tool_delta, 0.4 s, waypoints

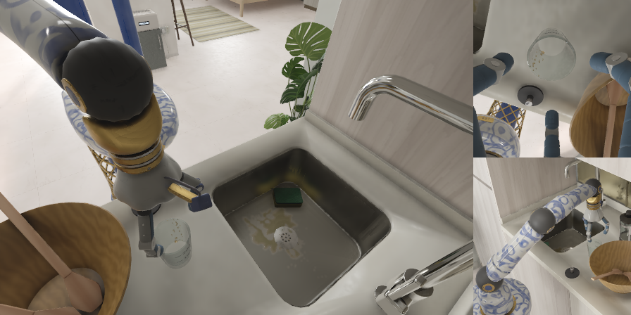R -113 365 204, 0 100 0, -86 0 -51, 88, tips 0 -52 147, 45 26 147, -45 26 147. Camera 710, 2 72 69, 100 -3 0

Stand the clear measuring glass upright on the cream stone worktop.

done
